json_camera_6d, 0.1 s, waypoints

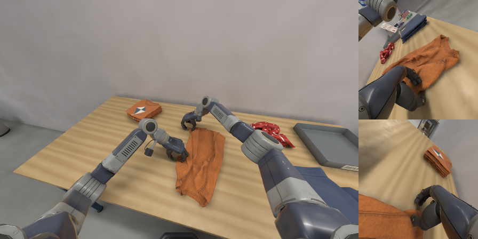R 62 60 776, 6 78 62, -91 -22 36, 31, tips 15 24 124, 24 70 125, 7 70 125, -10 40 66, -21 39 59. L -11 201 610, 5 77 64, -99 -4 12, 34, tips 15 -23 124, 24 -71 125, 6 -72 125, -10 -40 66, -22 -39 60. Base. Head 0 40. Camera 1387, 0 -76 -65
{"right": {"position": [0.062, 0.060, 0.776], "rotation": [-0.420, 0.586, -0.694, -0.906, -0.220, 0.363], "gripper": 0.031, "thumb": [0.015, 0.024, 0.124], "index": [0.024, 0.070, 0.125], "middle": [0.007, 0.070, 0.125], "ring": [-0.010, 0.040, 0.066], "little": [-0.021, 0.039, 0.059]}, "left": {"position": [-0.011, 0.201, 0.610], "rotation": [-0.113, 0.641, -0.760, -0.992, -0.036, 0.117], "gripper": 0.034, "thumb": [0.015, -0.023, 0.124], "index": [0.024, -0.071, 0.125], "middle": [0.006, -0.072, 0.125], "ring": [-0.010, -0.040, 0.066], "little": [-0.022, -0.039, 0.060]}, "base": [0.000, 0.000, 0.000], "head": [-0.001, 0.701]}

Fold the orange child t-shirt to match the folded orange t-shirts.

{"right": {"position": [0.062, 0.062, 0.777], "rotation": [-0.420, 0.585, -0.694, -0.906, -0.220, 0.363], "gripper": 0.031, "thumb": [0.015, 0.024, 0.124], "index": [0.023, 0.069, 0.125], "middle": [0.007, 0.069, 0.125], "ring": [-0.010, 0.041, 0.066], "little": [-0.022, 0.039, 0.059]}, "left": {"position": [-0.011, 0.204, 0.613], "rotation": [-0.114, 0.641, -0.759, -0.992, -0.037, 0.118], "gripper": 0.034, "thumb": [0.015, -0.023, 0.124], "index": [0.024, -0.071, 0.125], "middle": [0.006, -0.071, 0.125], "ring": [-0.010, -0.040, 0.066], "little": [-0.021, -0.039, 0.060]}, "base": [0.000, 0.000, 0.000], "head": [-0.001, 0.708]}
